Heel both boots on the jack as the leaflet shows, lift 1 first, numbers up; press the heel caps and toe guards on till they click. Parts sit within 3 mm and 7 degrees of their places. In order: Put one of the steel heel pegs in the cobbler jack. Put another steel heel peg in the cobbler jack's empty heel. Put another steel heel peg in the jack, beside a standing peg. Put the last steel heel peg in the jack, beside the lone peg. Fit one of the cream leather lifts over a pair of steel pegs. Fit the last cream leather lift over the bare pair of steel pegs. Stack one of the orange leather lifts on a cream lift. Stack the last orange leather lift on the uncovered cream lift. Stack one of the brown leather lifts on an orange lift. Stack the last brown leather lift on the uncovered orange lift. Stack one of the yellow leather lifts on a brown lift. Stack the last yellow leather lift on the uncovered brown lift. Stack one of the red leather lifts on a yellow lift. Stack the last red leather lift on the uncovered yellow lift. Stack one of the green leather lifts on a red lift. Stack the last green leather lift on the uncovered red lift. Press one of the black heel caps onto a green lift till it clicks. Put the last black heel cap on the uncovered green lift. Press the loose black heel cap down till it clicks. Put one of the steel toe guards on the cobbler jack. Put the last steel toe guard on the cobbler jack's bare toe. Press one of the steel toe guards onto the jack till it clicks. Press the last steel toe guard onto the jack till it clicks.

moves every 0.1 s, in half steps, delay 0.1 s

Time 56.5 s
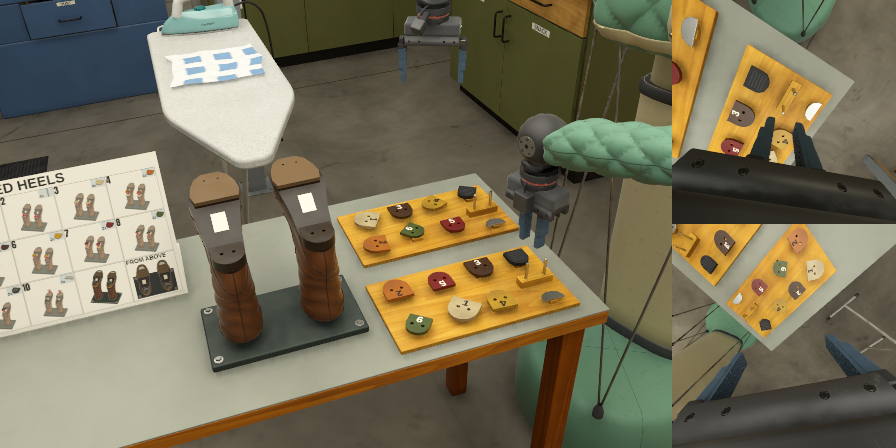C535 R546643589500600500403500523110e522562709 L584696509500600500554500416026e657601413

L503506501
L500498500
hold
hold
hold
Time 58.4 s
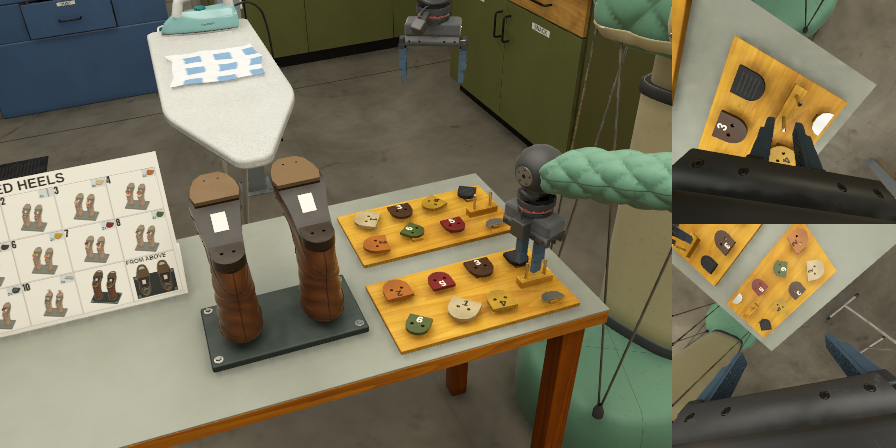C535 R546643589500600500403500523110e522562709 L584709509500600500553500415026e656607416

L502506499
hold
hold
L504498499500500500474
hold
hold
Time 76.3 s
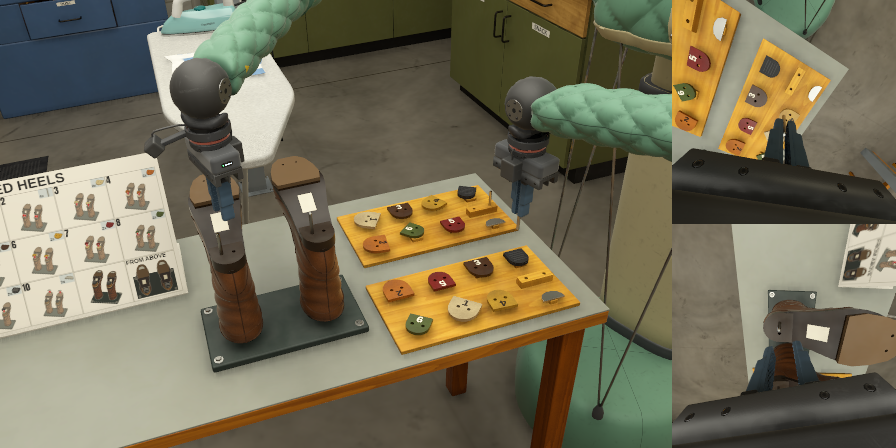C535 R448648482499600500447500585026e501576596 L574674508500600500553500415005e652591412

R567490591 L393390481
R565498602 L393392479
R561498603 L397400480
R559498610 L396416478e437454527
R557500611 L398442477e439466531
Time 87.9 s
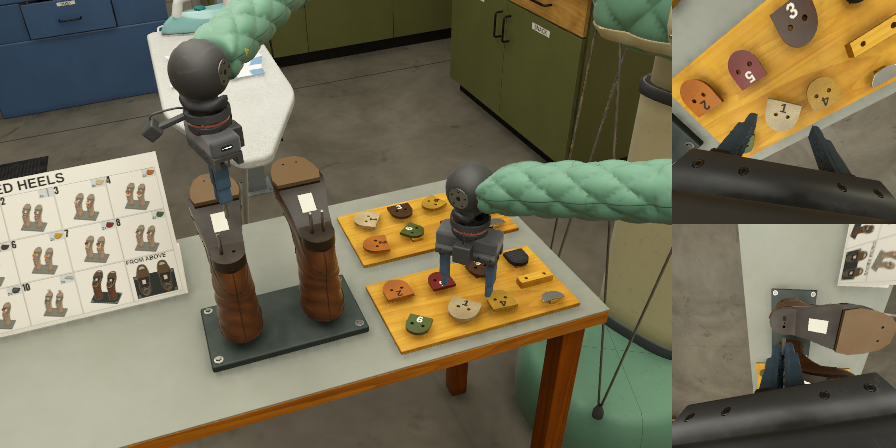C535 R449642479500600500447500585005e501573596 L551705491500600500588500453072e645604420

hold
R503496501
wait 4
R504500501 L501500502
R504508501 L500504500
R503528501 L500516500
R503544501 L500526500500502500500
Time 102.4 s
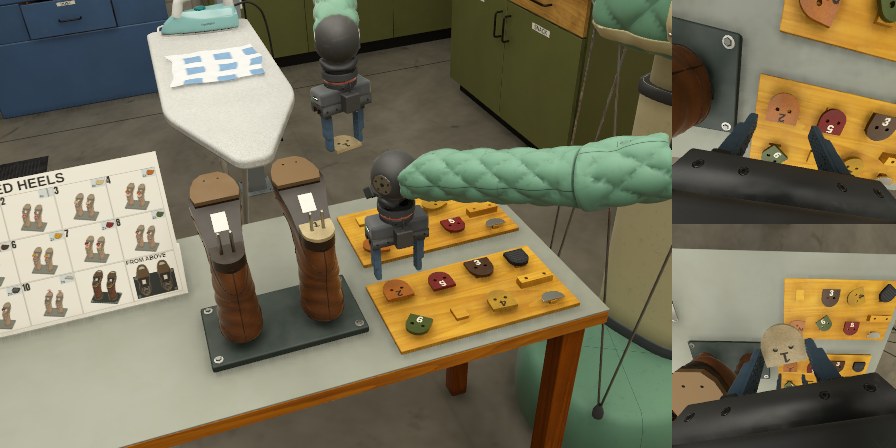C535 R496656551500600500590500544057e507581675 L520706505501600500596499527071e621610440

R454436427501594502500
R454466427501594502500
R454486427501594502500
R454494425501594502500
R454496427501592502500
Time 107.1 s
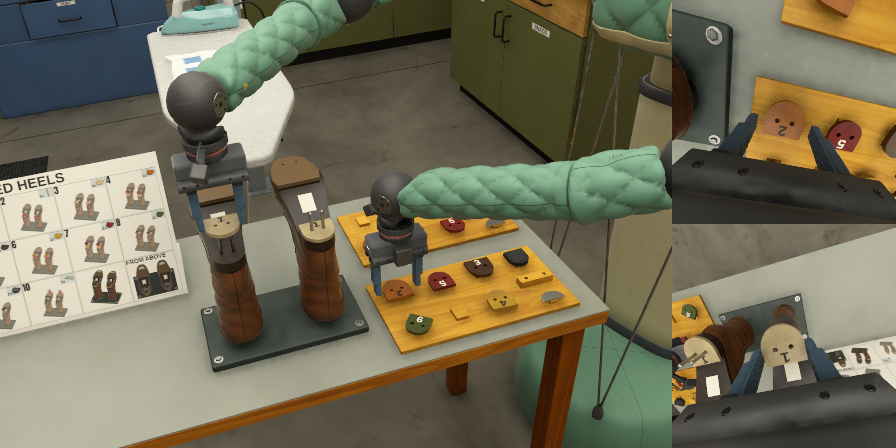C535 R446654479500600500404500473057e506592592 L520716505501600500596499528071e621615444

R504510501500500500500 L503506501
R504504499
R502502499
L502496499
hold
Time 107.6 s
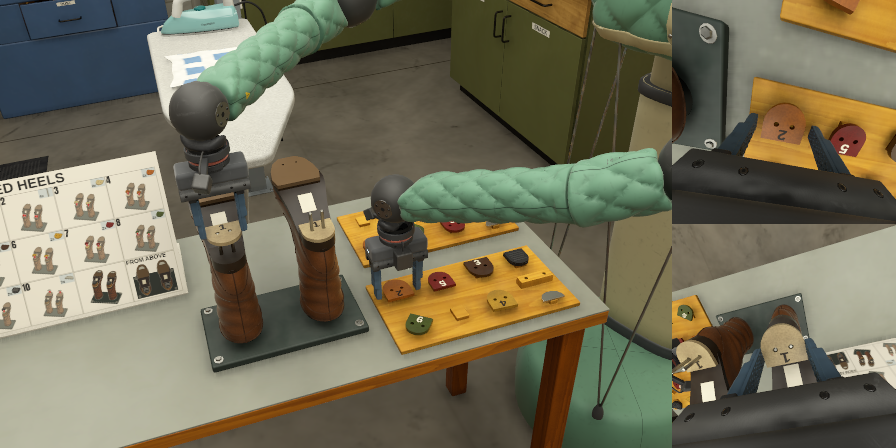C535 R446658479500600500404500473057e507594592 L520718505500600500596500528071e621616444

L502496499501498502473
hold
L504498501500500500500
hold
hold
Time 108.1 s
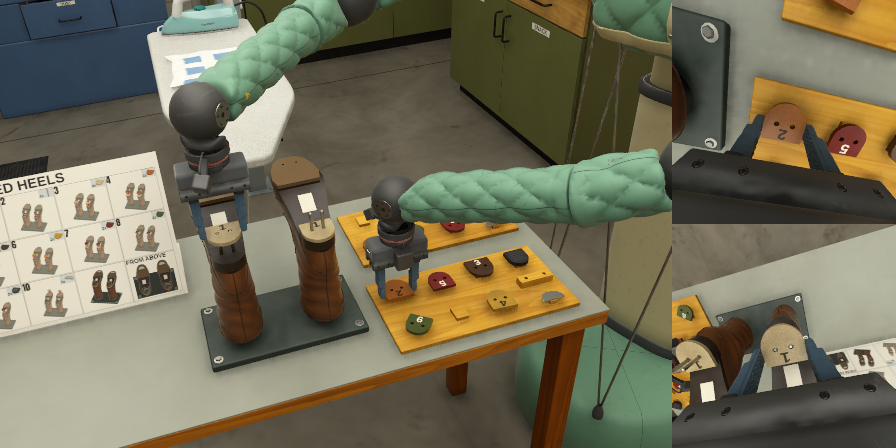C535 R446658479500600500404500473057e507594592 L520718505500600500596500529054e621616444

L502496499
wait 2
R504500501
R504508501
R504524501
R504534501
R503534501
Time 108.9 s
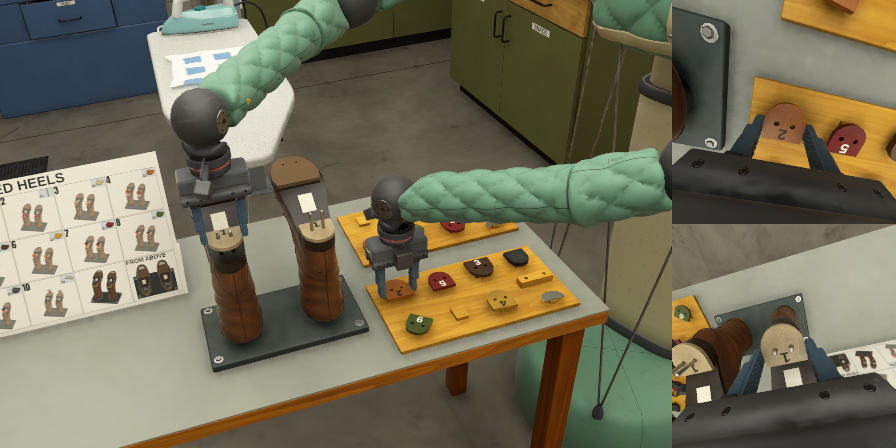C535 R446661479500600500404500473057e507595591 L519718505500600500596500529054e621616444

R503526501
R504514499
R504502501500500500514
hold
hold
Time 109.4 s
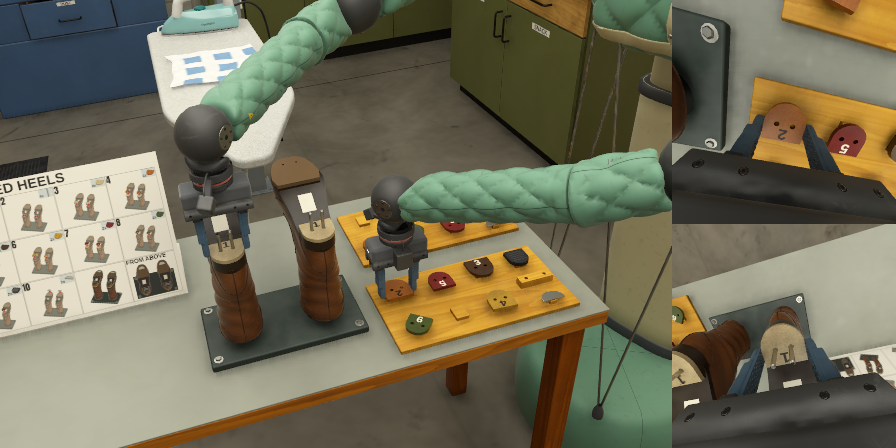C535 R446667479500600500404500473057e509597590 L519718505500600500596500529054e621616444

hold
hold
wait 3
R504494499
R504488499
R504476501
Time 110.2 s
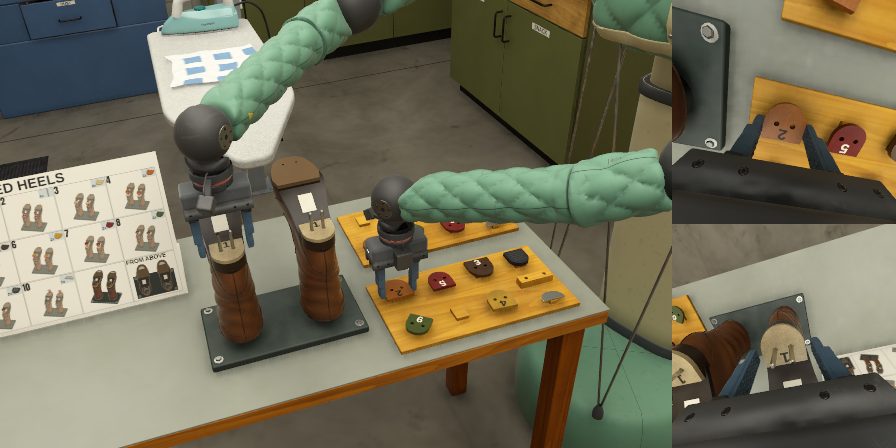C535 R446667479500600500404500473071e509597590 L519718505500600500596500529054e621616444

R505448502 L503488501
R506422504500498500500 L503472501
R513410519500490500500 L502438499500496500500
R523416539500482500500 L500408494500490500500
R533432567500470500500 L492380484500470500500
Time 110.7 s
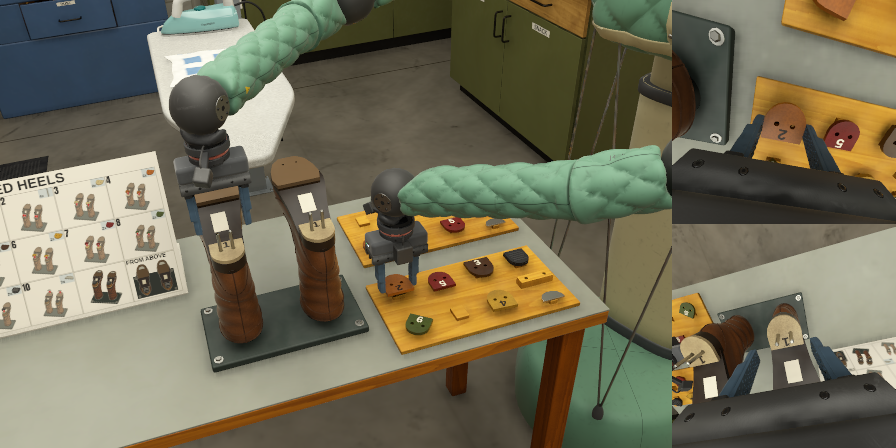C535 R447653481500600500405500470071e506592595 L519712506500600500596500530054e621614442

R542454587500460500500 L487372475500446500500
R546470604502454499500 L479370461500426500500
R548474610502452499500 L478368444500410500500
R553478604501452497500 L479370435502406499500
R558482602501450497500 L479366429500402500500
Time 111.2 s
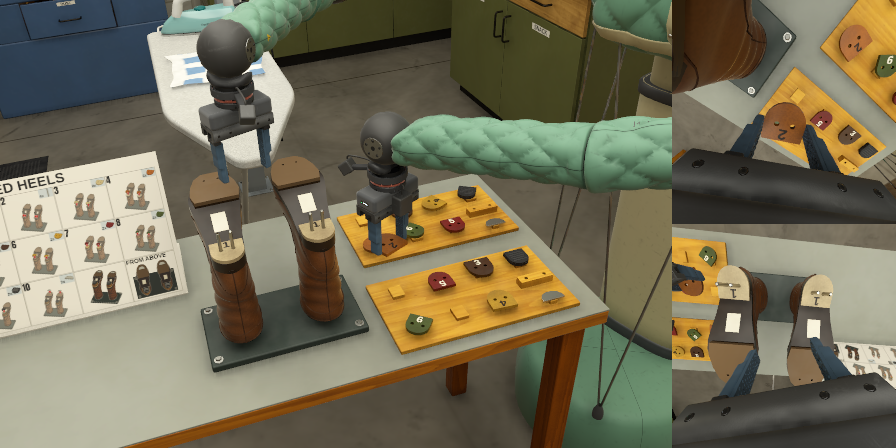C535 R456641503499600500420499440071e500590623 L515681497500600500569500573054e623602434

R566486593499450498500 L477370436499404498500
R574494586499450498500 L475372448499404498500
R584504574501452497500 L470390464500406500500
R595518568502450499500 L465412474498402501500
R601546557502450499500 L461448493500402500500
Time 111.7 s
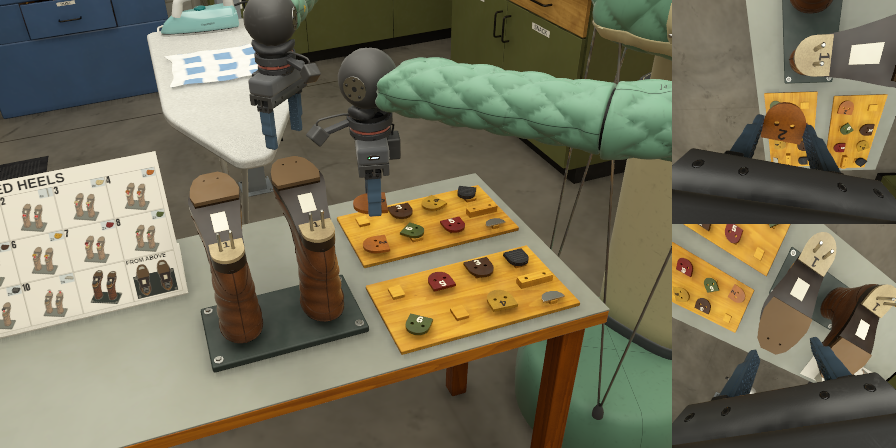C535 R473639526500600499453499411071e502588651 L508648483500600500488500599054e623592429

R608576550501452497500 L458476509500404500500
R612604545501452497500e520534537 L456494525500404500500
R609618543500452500500 L452496537498406501500
R600624540500456500500 L450498544498406501500e440524570
R583620536499464498500 L451498546498404501500
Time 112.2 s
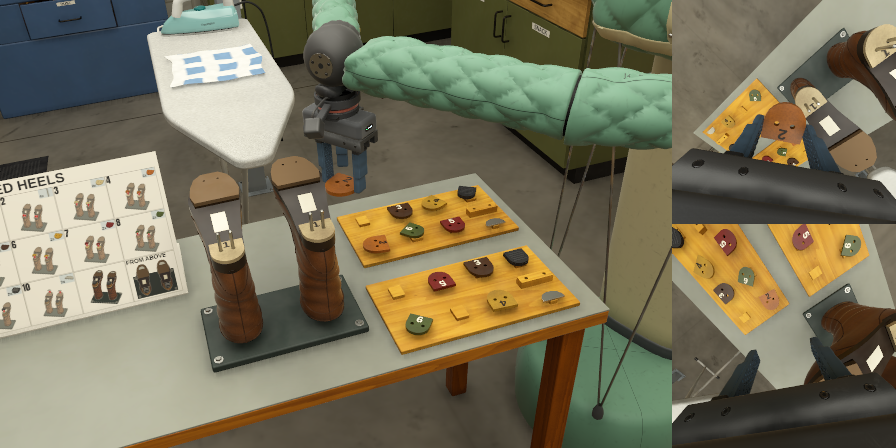C535 R500661540500600500496500400071e507594666 L496642486500600500416500554054e613593438

R556614525500476500500 L455498540498406501500
R533612514500488500500 L458496530498412501500
R512604504500496500500 L470496517501436502500
R506600500e510542475 L480496509501456502500
R504582501e508534476 L494498502500478500500
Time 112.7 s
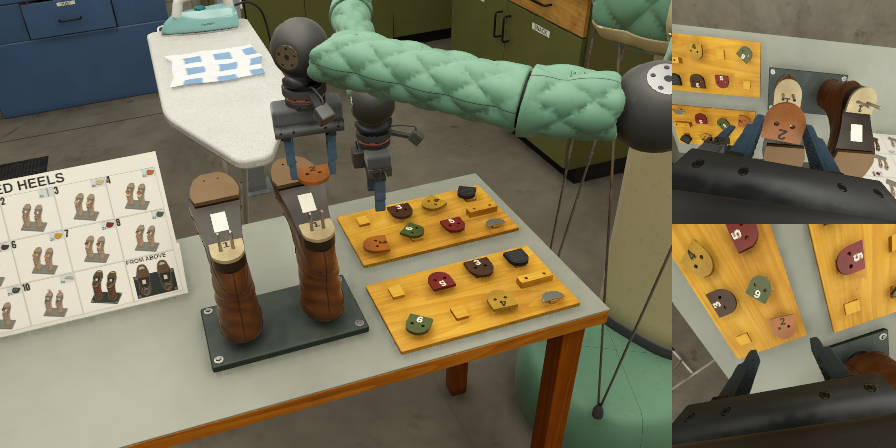C535 R512691545500600500515500401071e513606668 L484641495501600500402501480054e603597451

R504560499e507528478 L501498502500492500500
R503534501
R501512502
hold
hold
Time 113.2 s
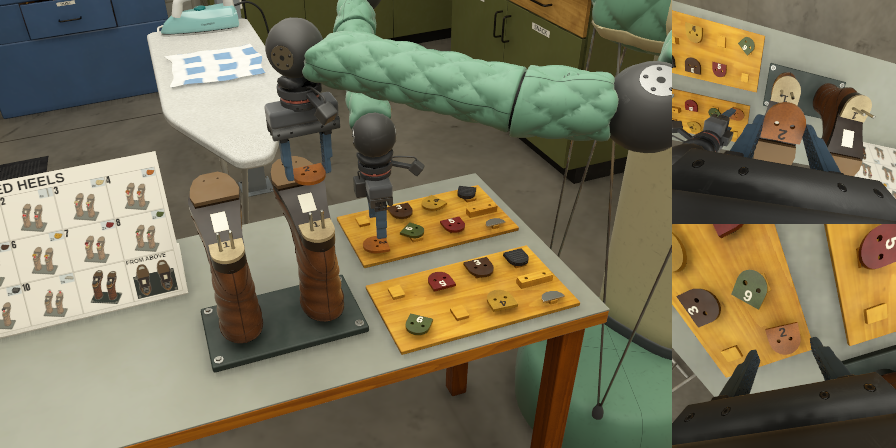C535 R512706545500600500515500401071e514611666 L482642496500600500404500471054e602598453

hold
hold
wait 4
R504500499 L505500496
R504504499 L505506492
R504514499 L508522482
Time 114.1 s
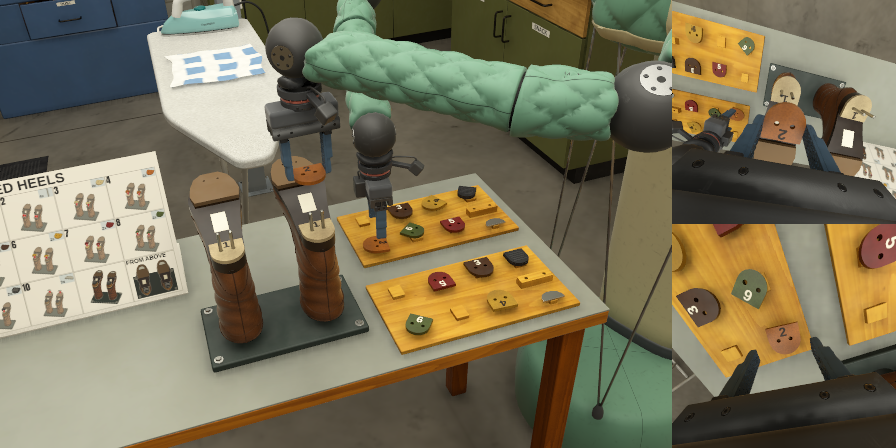C535 R512706545500600500515500401071e514611666 L482642495500600500404500471054e602598453

R502526499 L510536475500502500500
R502536499 L511546477
R504538501 L508546487
R504534501 L504536494
R503526501 L504528499
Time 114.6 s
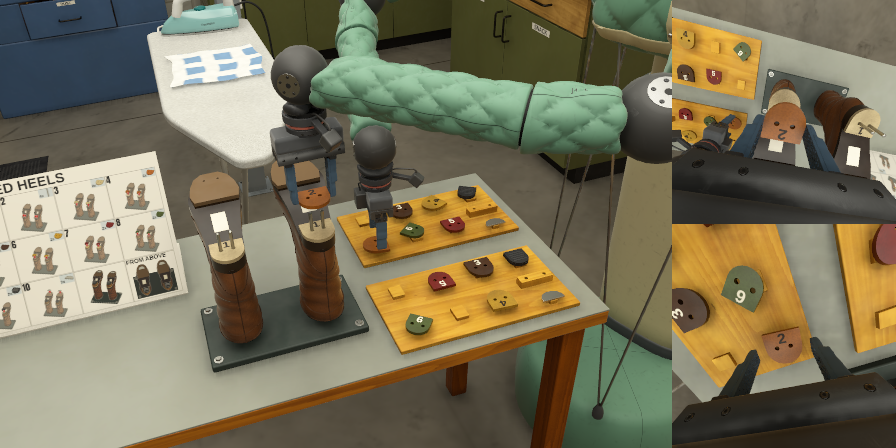C535 R512713545500600500515500401071e516614664 L484652491501600500404501472054e605602451

R502514499 L503518501
L504512501
L504504499
L504502499
R503498501
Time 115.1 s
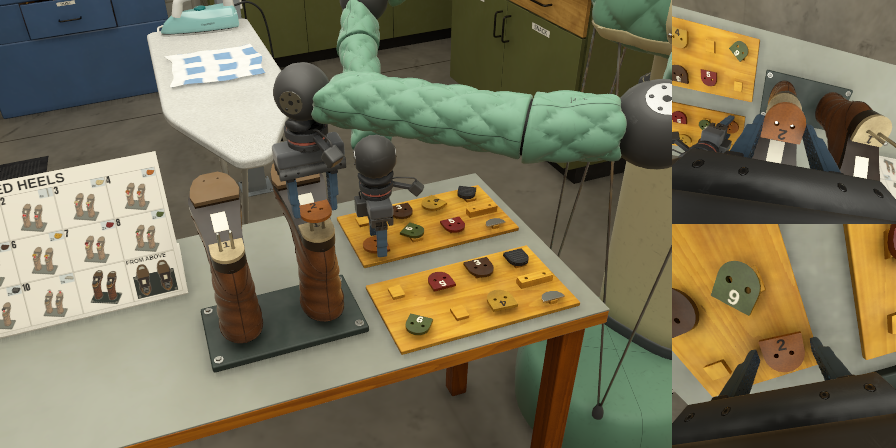C535 R512718545500600500515500401071e516616663 L484657490501600500404501472054e606604452

L503498501
R503498501500500500473
R502496499
hold
hold
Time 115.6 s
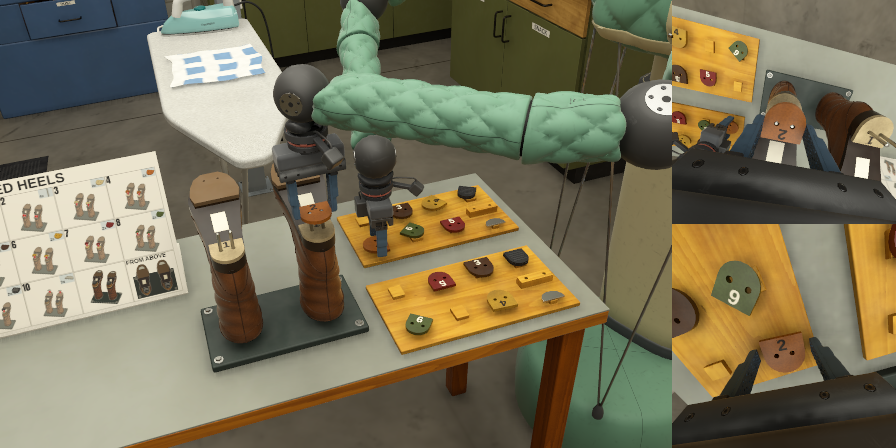C535 R512718545500600500515500401058e516616663 L484658490501600500404501472054e605604452

hold
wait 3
R503490501 L504502501
R503480501 L504510501
R502456499 L504522501
R502432499 L504530501
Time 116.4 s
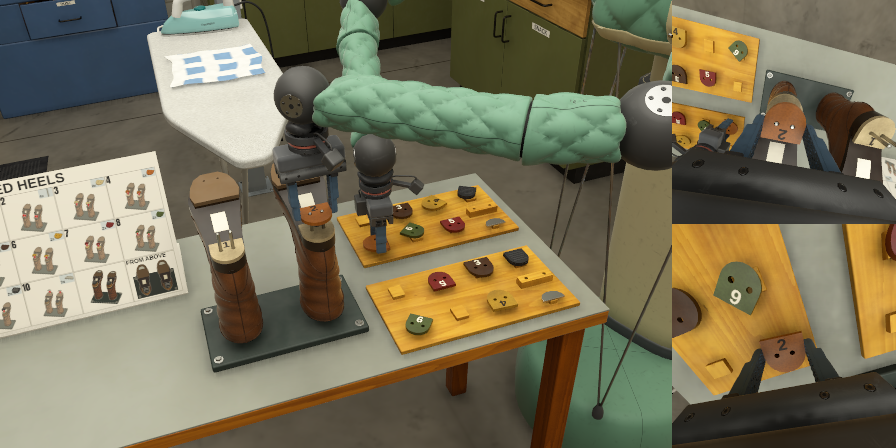C535 R512716545500600500515500401054e516616664 L484659491501600500404501472054e606605453

R502408499e482464504 L504528501
R504394499e481458505 L504518501501500502514
R504390499e483460506
R502386499e483460506 L504500499
R502388499
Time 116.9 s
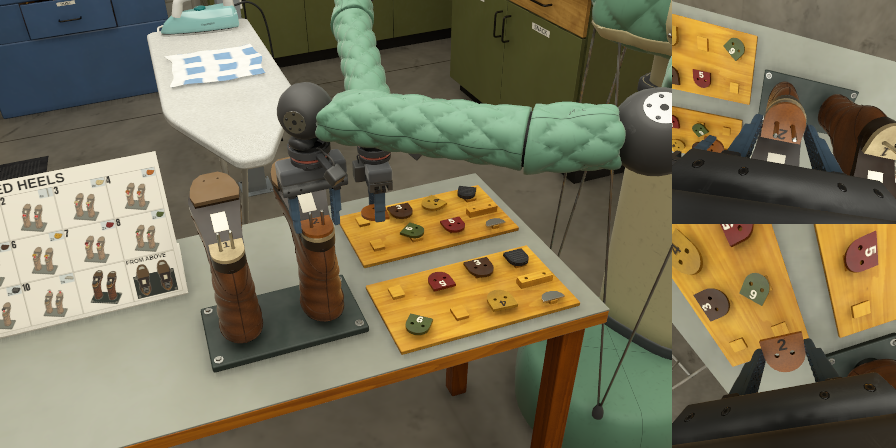C535 R512694545500600500515500401054e513606668 L484665491500600500404500472068e606607453

R497388499502498499500 L502494499
R480388492500488500500 L503484501
R458388485500476500500 L504472501
R429388479500464500500 L506448500
R401388474500452500500e473446465 L511428502
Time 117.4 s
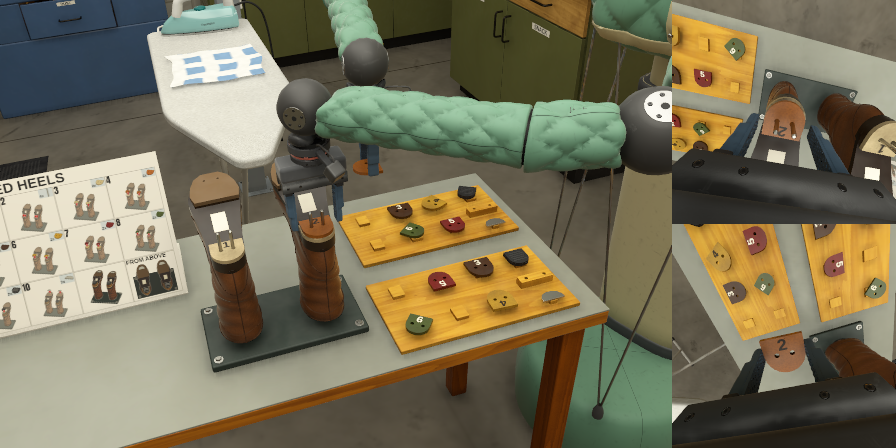C535 R508665544500600500523500403054e509595669 L484663491500600500404500472068e606606453

R386398473500444500500 L529432511
R382416473501442502500 L551454518
R386444467501440502500 L576478528
R395468457501442502500 L593490534
R404486446501442502500 L601498538e545536477
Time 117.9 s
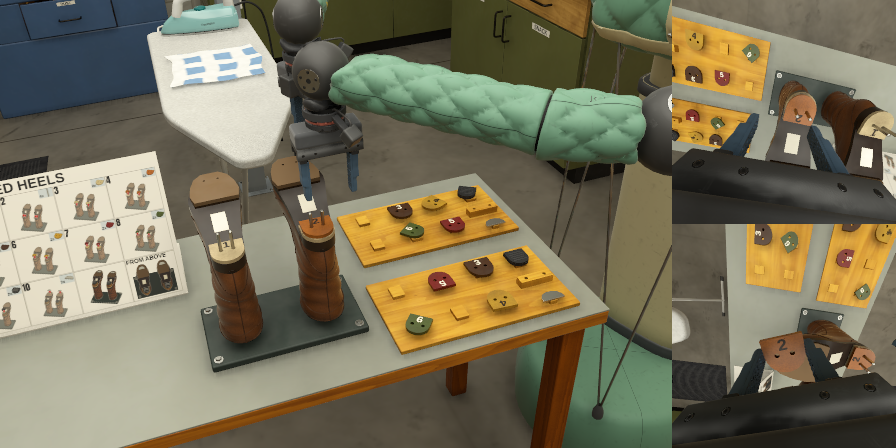C535 R479643537501600500566500425054e503583661 L493650494500600500404500472068e611604446

R414494433499440503500 L605500538499500498500e546538479
R430498419499440503500 L604510541
R443500406501442502500 L604526541
R452498392501442502500 L604552541
R460500385499442503500 L605576538
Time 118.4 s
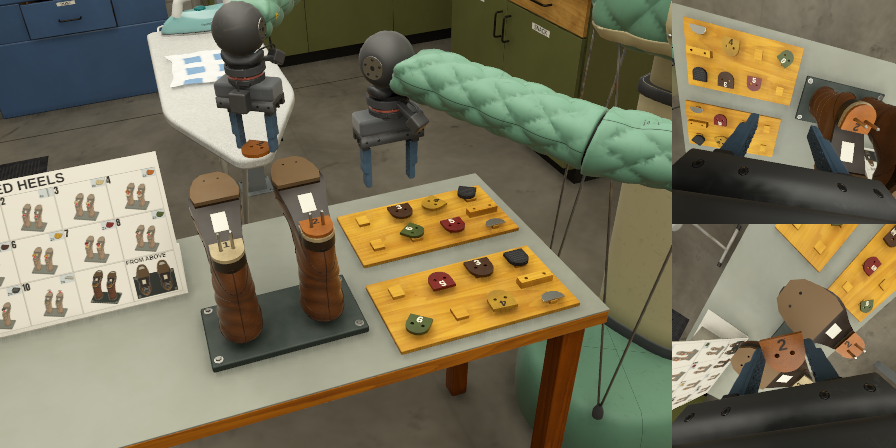C535 R457641518501600500595499469054e498581638 L519653504500600499404499472068e626614438

R465498379499440503500 L606596540
R467498384499442503500 L606604540
R472498406499454503500 L603606539
R476498428499464503500 L604606541
R486500461499478503500 L592602537
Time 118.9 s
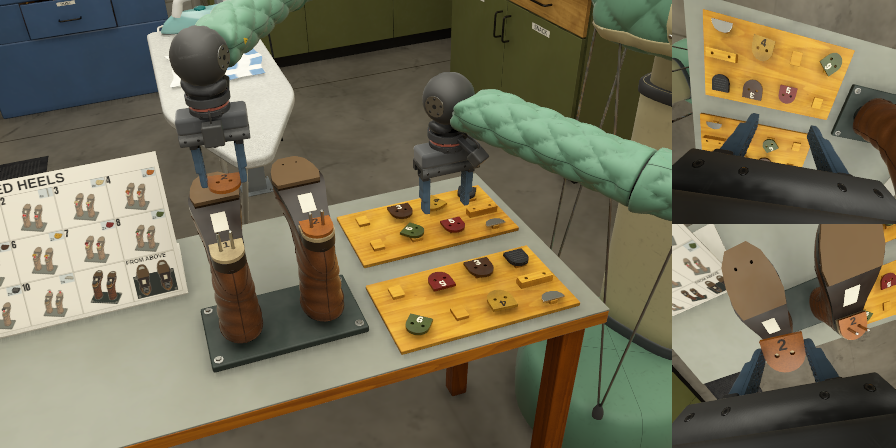C535 R447641490501600500598499519054e499579606 L546677514500600500404500472068e644629436

R495498481498488501500 L580604533
L554592521e538534512
L529574511
L514548503
L507526502
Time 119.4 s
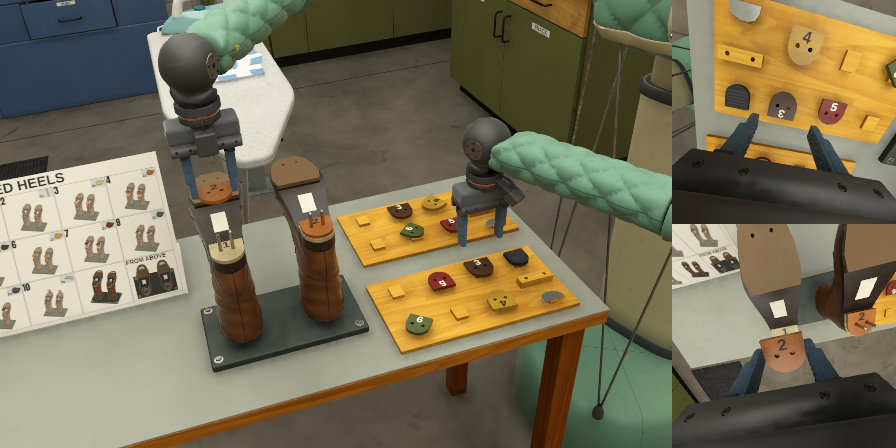C535 R444641484500600499596500529054e501578599 L563702521500600500404500472068e657640439

L502506499
hold
hold
hold
hold
hold
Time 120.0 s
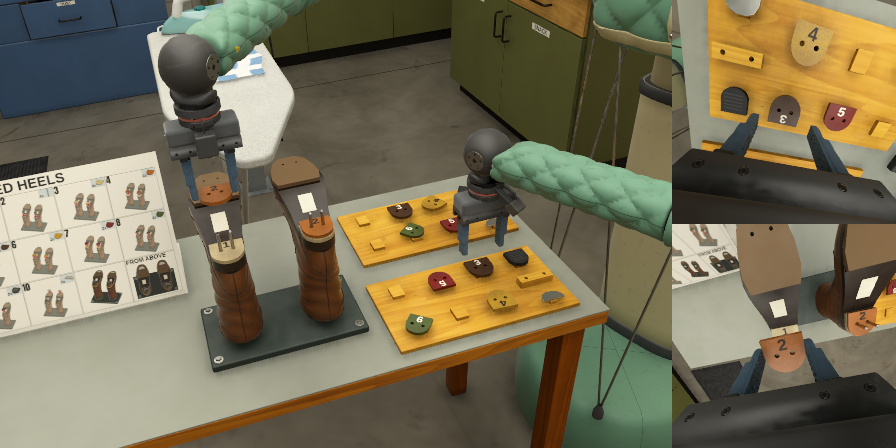C535 R444641484500600499596500529054e501578599 L563706521500600500404500472068e658641439

hold
R504496501
hold
hold
R503496501
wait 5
R505500496 L502500499
R507506491500502500500 L502504499
R510522481 L502516499
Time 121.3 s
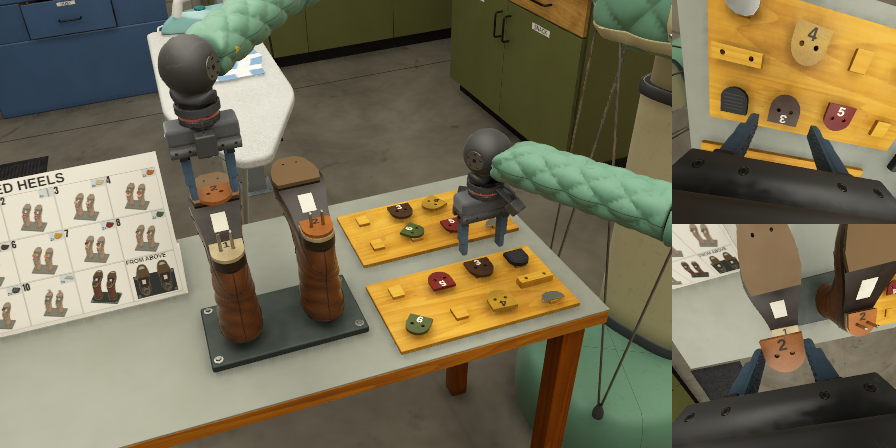C535 R444642484500600499596500529054e501578599 L563706521500600500404500472068e658641439

R512536474501504502500 L502526499
R511546479 L502536499
R507544489 L502538499
R505538496500502500500 L504536501
R504528499 L503526503
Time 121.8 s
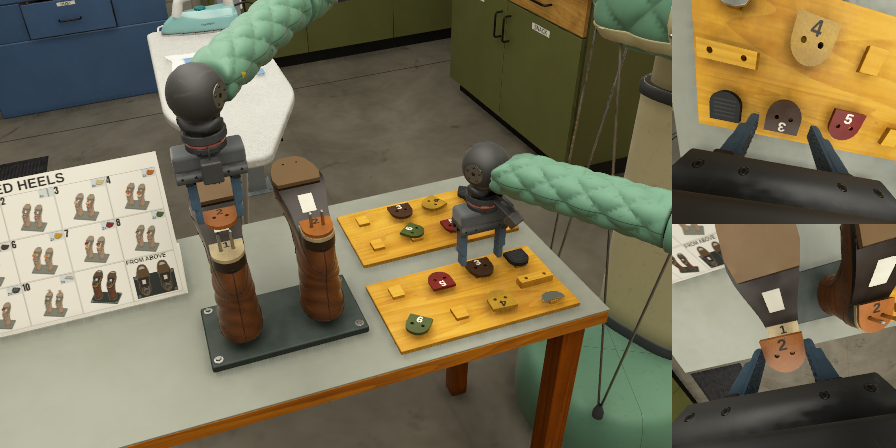C535 R446652479500600500596500527054e503582593 L563714521500600500404500472068e659644441

R503516501 L503514501
R504510501
R504506501
L502498499
R502500499
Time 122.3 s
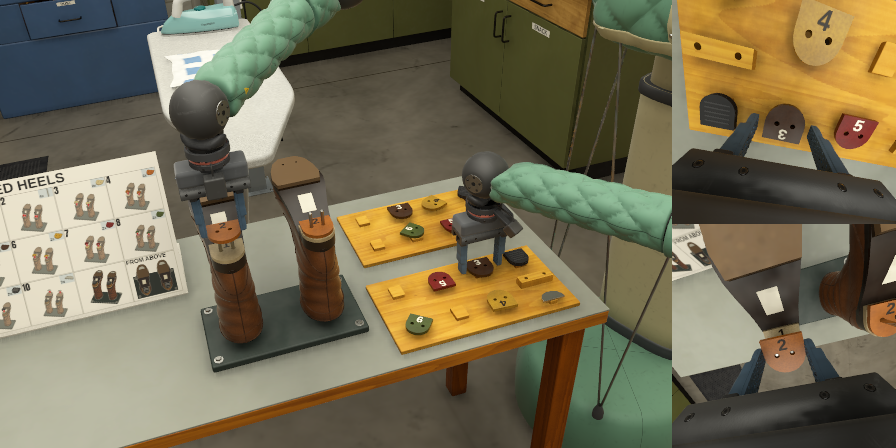C535 R446657479500600500597500526054e504585592 L563718521500600500404500472068e660645443

L503498501500500500473
hold
hold
hold
hold
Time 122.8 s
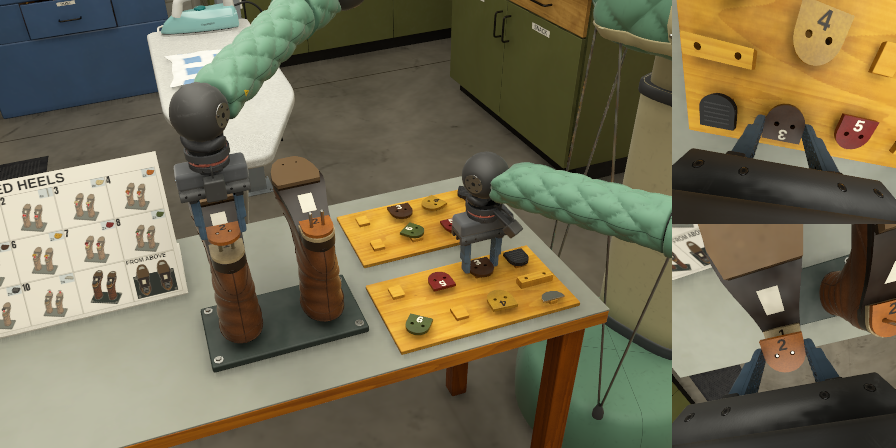C535 R446658479500600500597500526054e504585592 L563718521500600500404500472052e660645443

hold
hold
R504496501
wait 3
R503500501
R503508501
R504522501
R504532501
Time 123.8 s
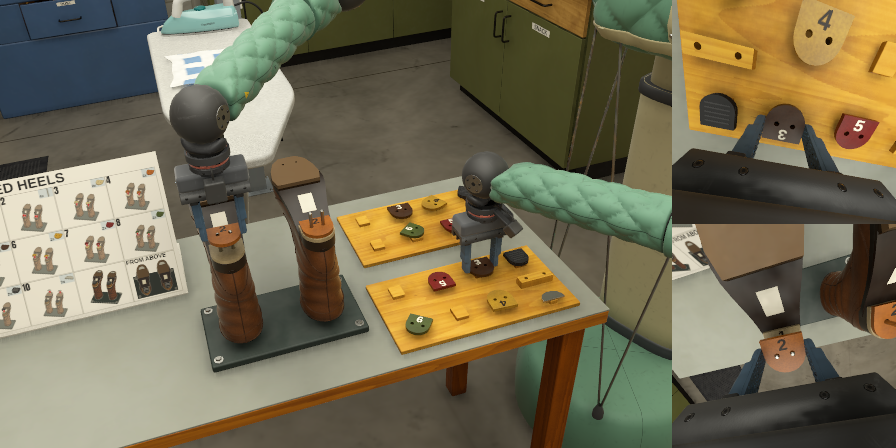C535 R446659479500600500597500526054e504586592 L563718521500600500404500472052e660645443

R504528499
R504514499500500500514
R504502501
hold
R503496501
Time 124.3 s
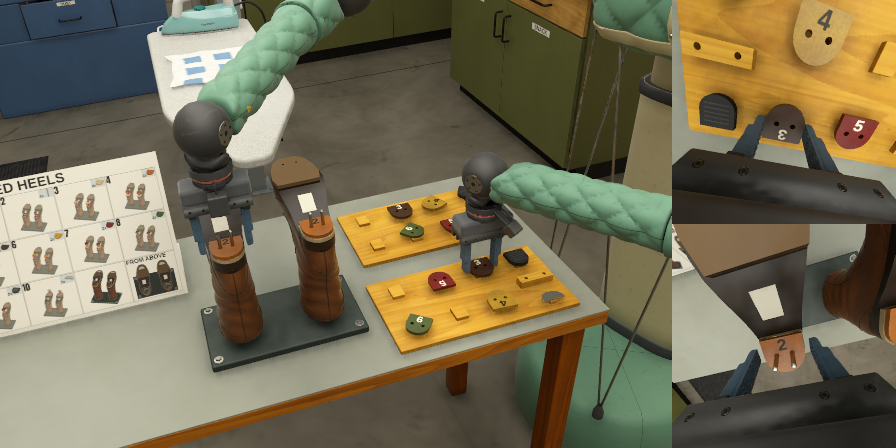C535 R446665479500600500597500526068e506588591 L563718521500600500404500472052e660645443

hold
hold
L502496499
R504488501 L502492499
R504474501 L500482500
R503446503 L495458498e485482488
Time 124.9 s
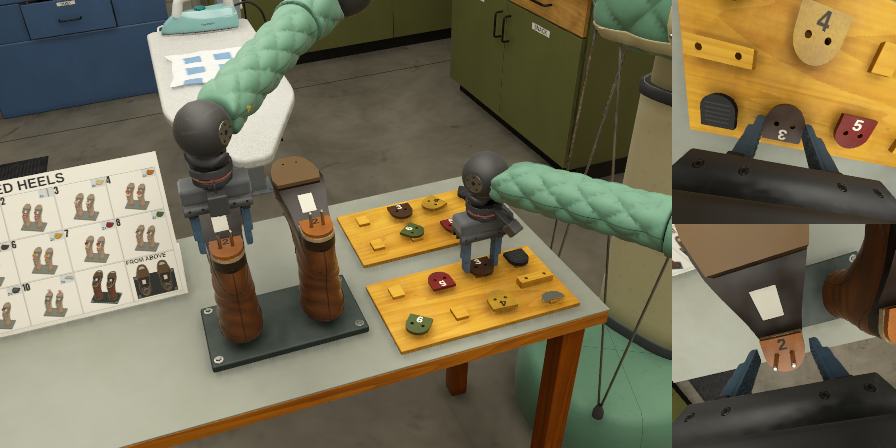C535 R446664479500600500597500526068e505588591 L563717521500600500404500472052e660645443

R505424509 L485434495e476472485
R513418525 L461412486e459464487
R522432549 L437398480e443460491
R527454580 L413388472e430452494
R527478603 L404390469500500500500e423448498
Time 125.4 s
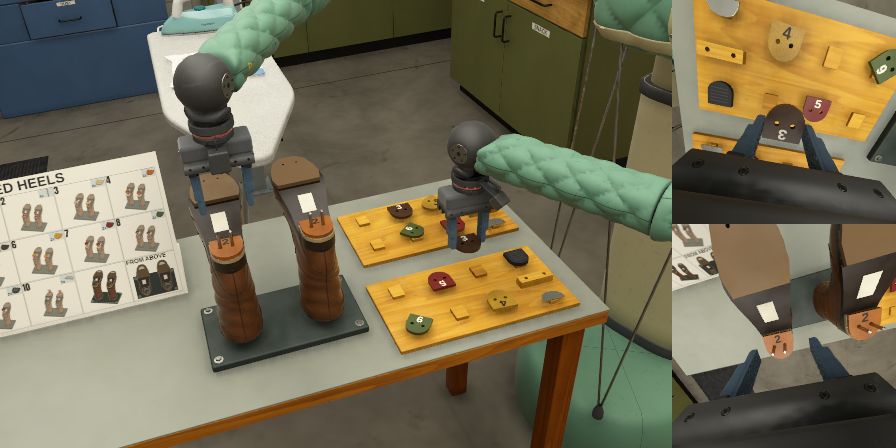C535 R449648486500600500597500526068e501582601 L553697518500600500404500472052e653638439

R523494622 L399390468
R519498629500498500500 L397386467
R518498632 L399386467
R521498629 L402390465
R527498626 L402388463
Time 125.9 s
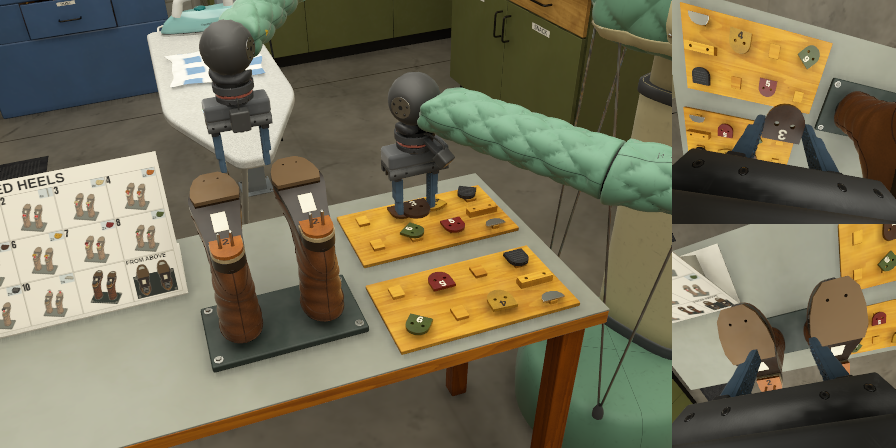C535 R453646518499600499596501527068e498581634 L526669509501600500404501472052e633624439

R533498616 L404392464
R544498610 L400396464
R553496600 L401414468
R566500589501498497500 L401440468
R577508578e521494571 L407466466499498503500
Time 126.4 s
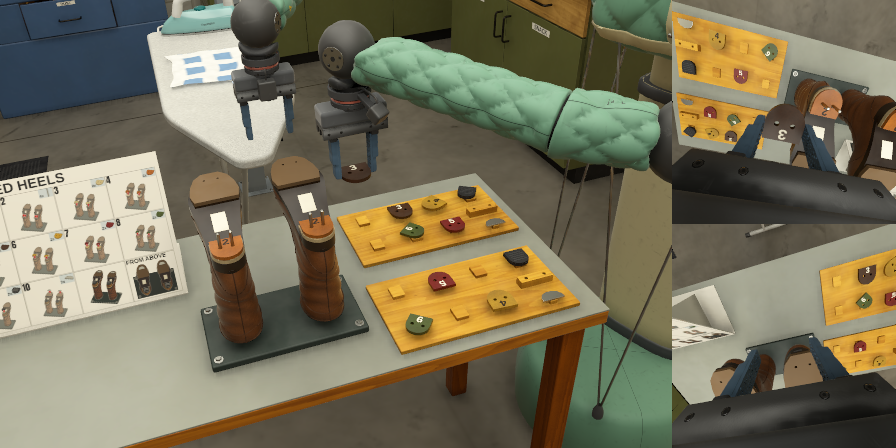C535 R463646546499600499596501527068e503579664 L499644500501600500404501472052e614606444

R592526567 L421484471
R604548558 L441494477
R615574548 L468498488
R621592541 L489500493
R629604538 L499500498
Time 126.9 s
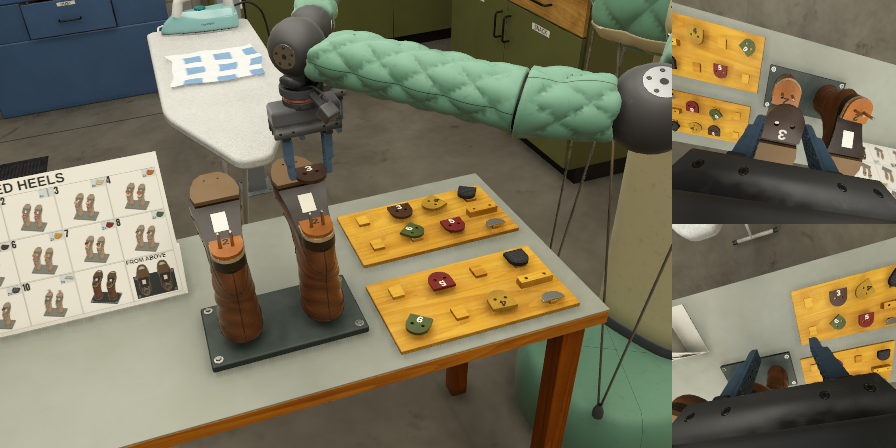C535 R488659562500600500596500528068e510579684 L483641495500600500404500471052e603598452

R629608538e519538518
R621604541e518536515
R616606545e520540514
R597604544500498500500e520544508
R576602539e516542503
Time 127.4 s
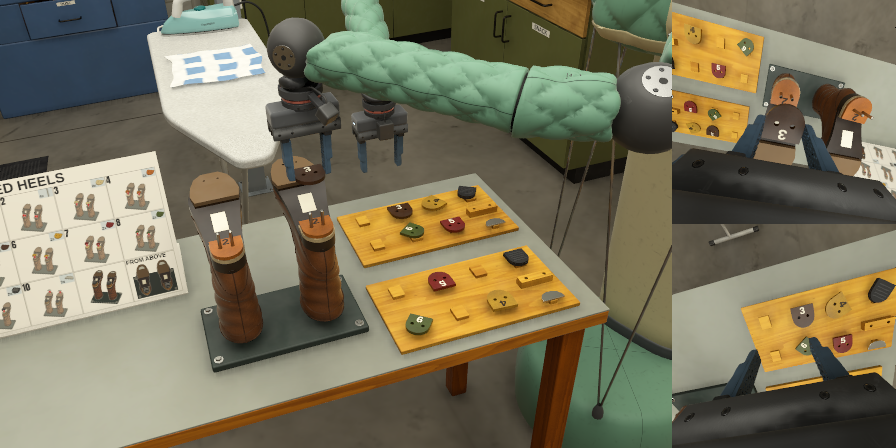C535 R519687573500600500596500528068e516588691 L483642495500600500404500471052e602598452

R547586525
R526568514
R510538503
R504518501 L504496499
R503502501
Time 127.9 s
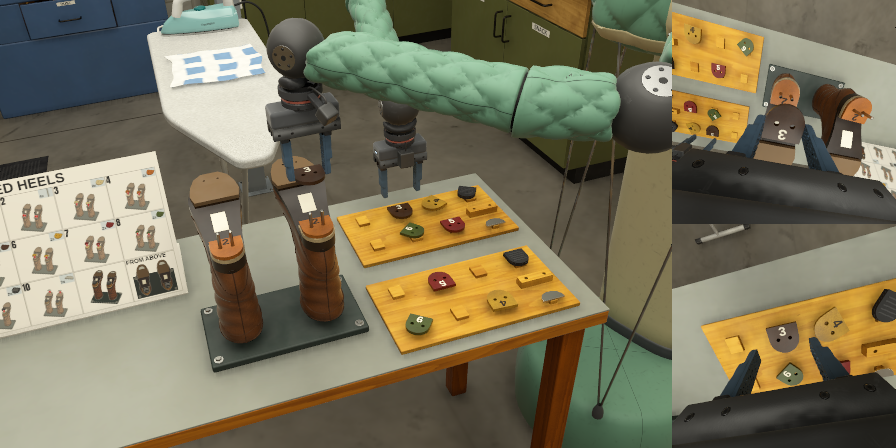C535 R527705577500600500596500528068e519596691 L482642495500600500404500471052e602598452

hold
hold
hold
hold
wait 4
R502500499 L505500496
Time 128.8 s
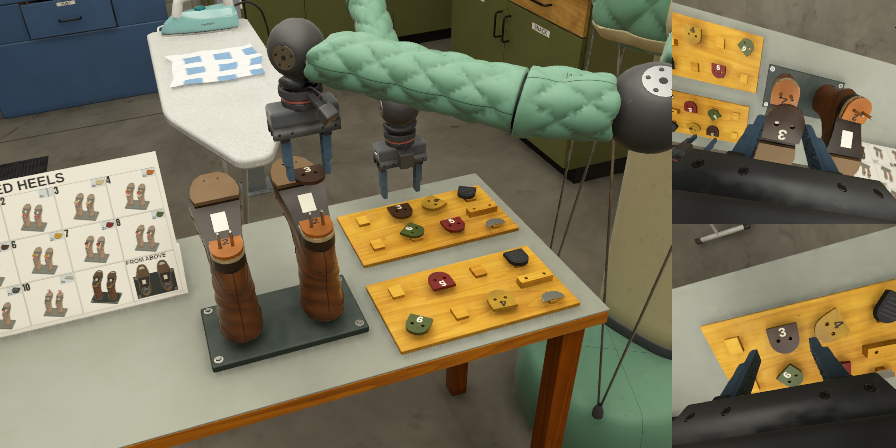C535 R527706578500600500596500528068e519597692 L483642495500600500404500471052e602598452

R502504499 L505508492
R504516499 L509522484
R504526499 L510536480500498500500
R502534499 L508546482
R502538499 L506546487
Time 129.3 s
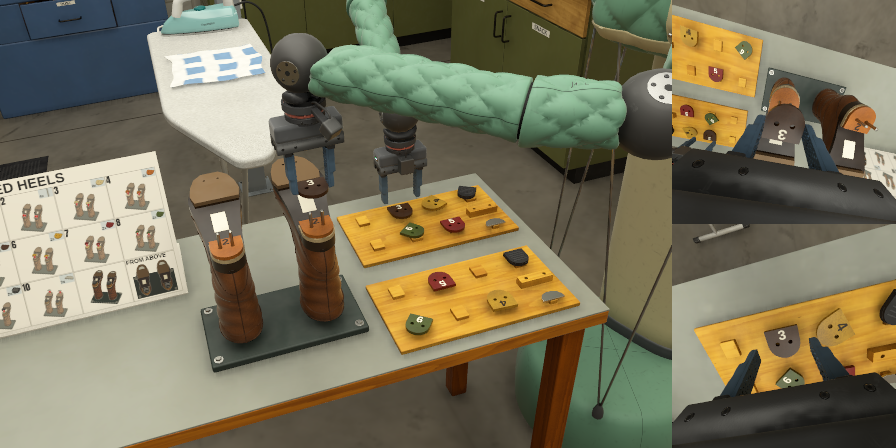C535 R528710578500600500596500528068e519598691 L484648491500600500405500470052e604600451

R502534499 L504538494
R503526501 L504528499
R503514501 L504520501
R503504501 L504510501
R502498499 L504504499
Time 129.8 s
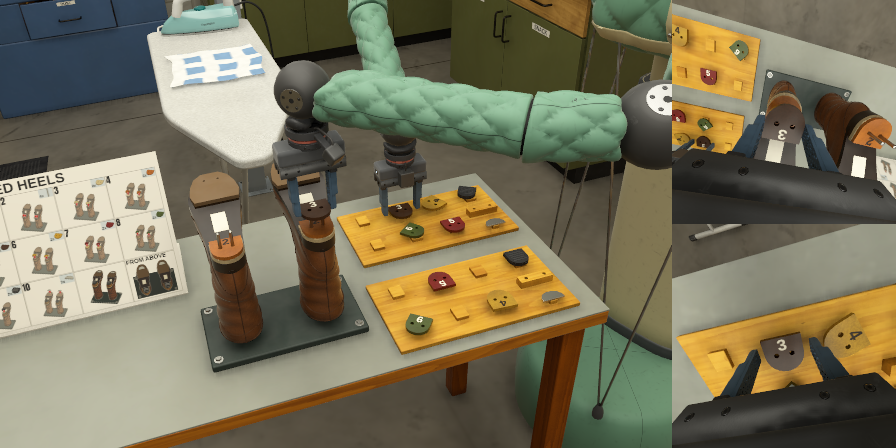C535 R527718578500600500596500528068e520602689 L484657490500600500405500470052e606604452

L504502499
hold
hold
R502496499500500500473 L503496501
hold
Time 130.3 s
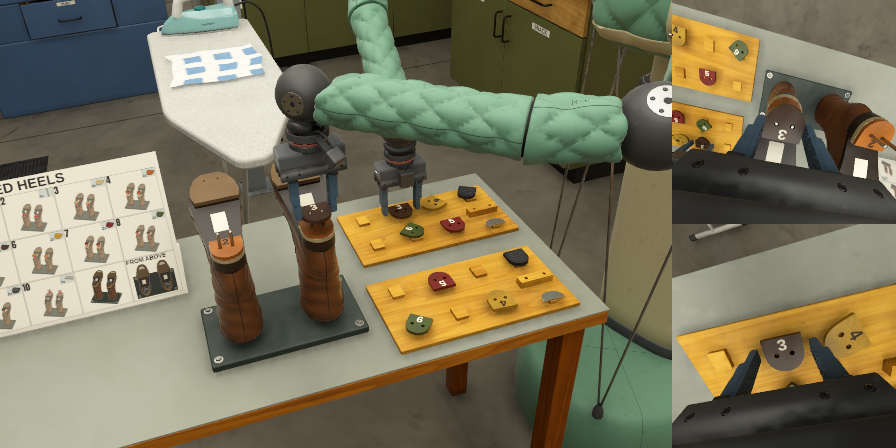C535 R527718578500600500596500529068e520602688 L484658490500600500405500470052e606605452

hold
hold
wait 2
R504492499 L504504499
R504482499 L504512501
R502458499 L503522501
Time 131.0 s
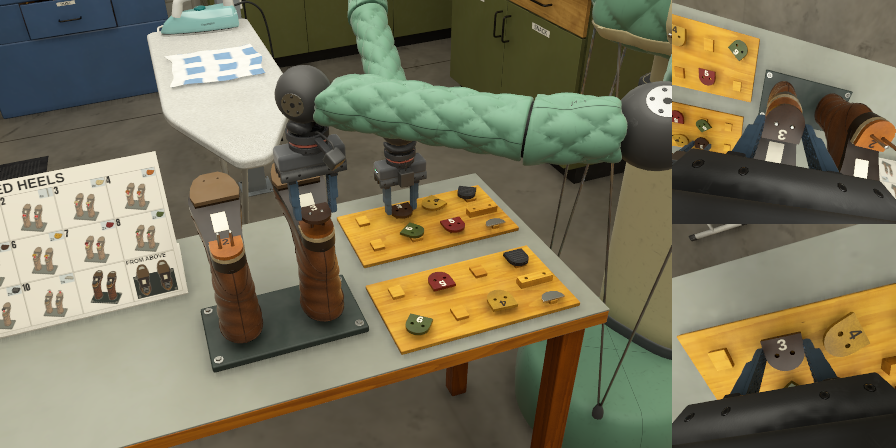C535 R528717577500600500596500529052e520602689 L484659490500600500405500470052e606605452

R499434498e491472505 L503526501
R488408490e486462503 L504520501
R475394477e482460496 L504506501500500500514
R452384460
R432380446
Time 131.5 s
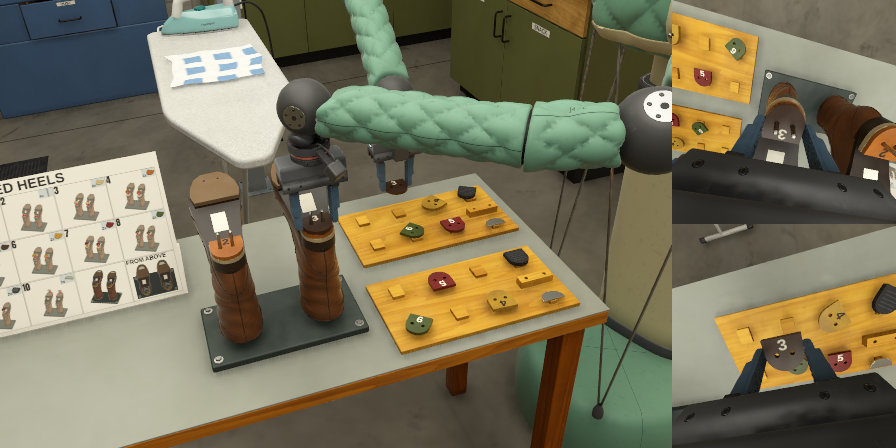C535 R523697574500600500596500529052e518594691 L484664491500600500405500470064e606607453

R412374440
R406372440
R405372443e468464452 L504486501
R405370443e466462448 L504470501
R409372442 L509446501
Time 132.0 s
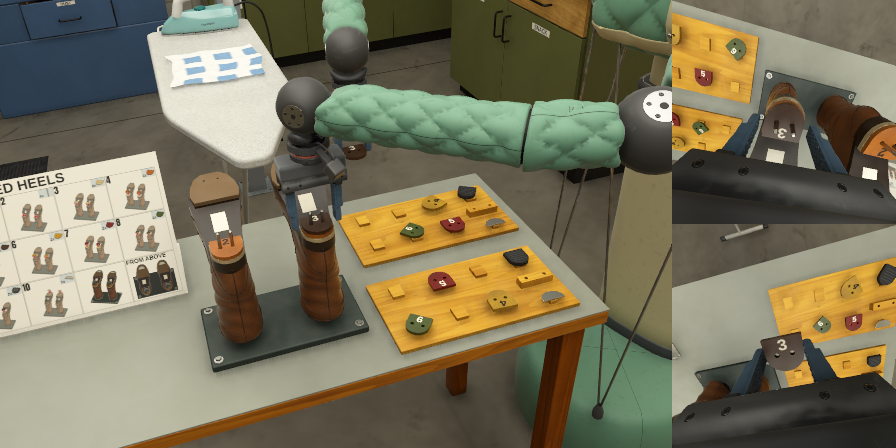C535 R500665559501600500596499528052e511584684 L484662491500600500405500470066e606607453

R409374437 L520430501
R415386431 L541438502501502502500
R420404427 L566462500
R429438421 L590486501502504499500
R434466418 L601494504
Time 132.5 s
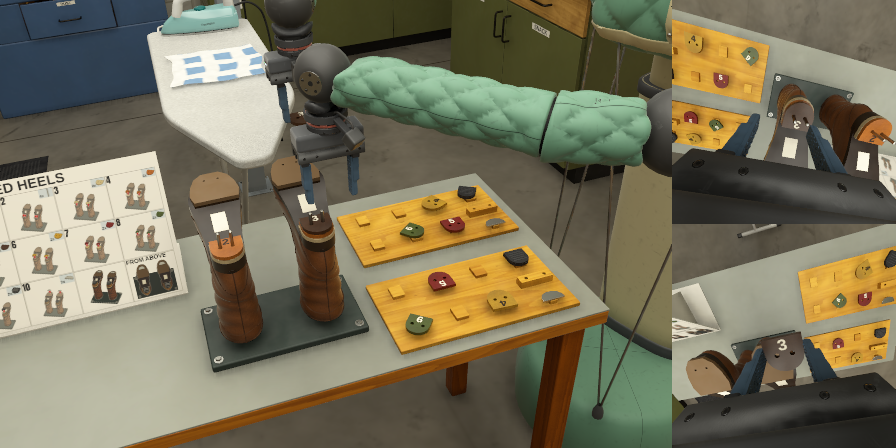C535 R476637542501600500596499529052e503576668 L494650491499600500404499471066e611604446

R441490413e477506389 L608500505501504497500
R445504407e481508382 L613504506499504498500
R450512403 L613516506500504500500
R455516399 L613536508502504499500
R457516394 L613564506501504497500
